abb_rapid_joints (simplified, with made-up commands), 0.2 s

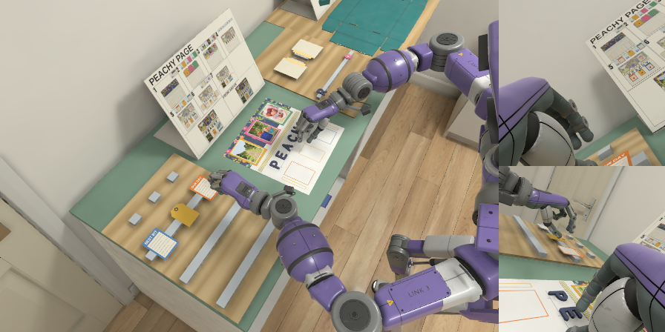R joints 111 60 -93 108 88 -18 5, 559 -100 59, 17 42 -89, 69 59 41, 10, tips 15 29 125, 16 64 125, 6 43 75, -10 40 66. L joints 95 46 -78 92 -13 -37 89, 725 173 76, 70 -9 -71, -70 9 -71, 20, tips 15 -30 125, 24 -65 125, 6 -65 125, -10 -40 66. Torso joints 364. Base. Camera 427 630 947, 23 -52 -82, -91 -41 0
T_ROB_R: MoveAbsJ [110.7,60.0,-93.3,107.9,87.7,-17.6,5.0], v10, fine, tool0;
T_ROB_R: g_MoveTo 9.7;
T_ROB_R: Set_thumb [15.0,29.1,124.8];
T_ROB_R: Set_index [15.6,64.1,125.1];
T_ROB_R: Set_middle [6.5,43.4,74.5];
T_ROB_R: Set_ring [-10.0,40.4,66.0];
T_ROB_L: MoveAbsJ [95.5,45.8,-77.8,91.7,-12.6,-37.3,89.5], v10, fine, tool0;
T_ROB_L: g_MoveTo 20.1;
T_ROB_L: Set_thumb [15.0,-29.5,124.6];
T_ROB_L: Set_index [23.5,-64.6,125.3];
T_ROB_L: Set_middle [6.3,-64.8,125.0];
T_ROB_L: Set_ring [-10.0,-40.4,65.8];
Set_torso [363.6];
Set_base [0.0,0.0,0.0];

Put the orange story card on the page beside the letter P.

T_ROB_R: MoveAbsJ [110.7,60.0,-93.3,107.9,87.8,-17.6,5.0], v10, fine, tool0;
T_ROB_R: g_MoveTo 9.4;
T_ROB_R: Set_thumb [15.1,29.1,124.8];
T_ROB_R: Set_index [15.4,63.4,125.3];
T_ROB_R: Set_middle [6.5,43.4,74.6];
T_ROB_R: Set_ring [-10.7,40.4,66.1];
T_ROB_L: MoveAbsJ [95.4,45.8,-77.8,91.6,-12.6,-37.2,89.5], v10, fine, tool0;
T_ROB_L: g_MoveTo 20.3;
T_ROB_L: Set_thumb [15.0,-28.8,124.7];
T_ROB_L: Set_ring [-10.0,-40.4,65.9];
Set_base [-0.2,0.0,0.0];
